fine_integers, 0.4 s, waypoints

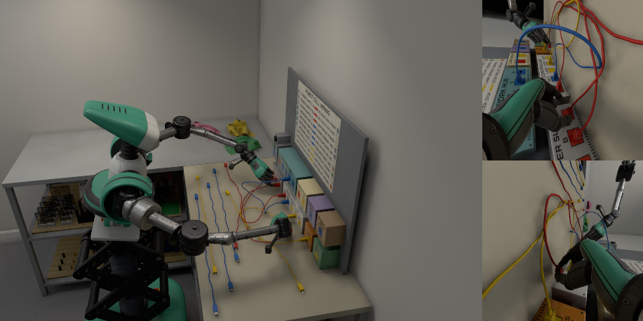R 682 -227 31, 63 31 -71, -44 90 0, 4, tips 15 33 124, 16 58 126, 7 45 62, -10 42 56, -22 42 51. L 702 123 56, 70 0 -72, 0 100 0, 17, tips 15 -25 125, 15 -70 125, 6 -43 74, -10 -40 66, -22 -39 59. Base. Camera 248 -1470 1091, 17 86 -48, 98 -19 -1
68203,-22717,3119,-5339,23047,2260,381,1528,3257,12406,1621,5805,12557,676,4472,6240,-1031,4211,5592,-2177,4162,5111,70218,12285,5635,24,23687,-28,1679,1517,-2464,12468,1501,-6981,12522,633,-4305,7390,-979,-4025,6566,-2168,-3935,5932,0,0,0

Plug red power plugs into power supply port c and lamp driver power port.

64579,-20921,12121,-3245,23279,1443,0,1626,3877,12295,1729,5086,12360,675,4470,6342,-1015,4248,5682,-2103,4077,5186,70151,12289,5686,21,23680,-25,1647,1535,-2467,12472,1503,-7015,12490,639,-4340,7348,-984,-4021,6552,-2121,-3940,5864,-8,2,7
